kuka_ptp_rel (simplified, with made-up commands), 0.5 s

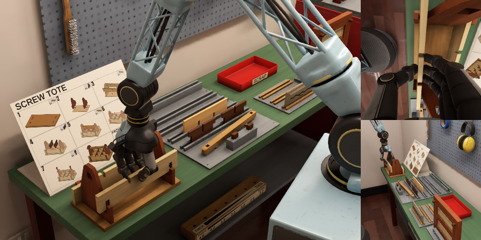R joints -2 39 -1 118 0 20 17, 644 15 97, 6 -1 -100, 97 -25 6, 6, tips 0 -17 175, 30 13 178, 0 12 178, -30 12 178. Torso joints 601. Camera -74 1000 1043, 43 -73 -54, -86 -50 0

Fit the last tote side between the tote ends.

PTP_REL {A1 0.01, A2 1.31, A3 -0.01, A4 -0.11, A5 0.03, A6 -1.20, A7 -0.02}
GRIP(0.0)
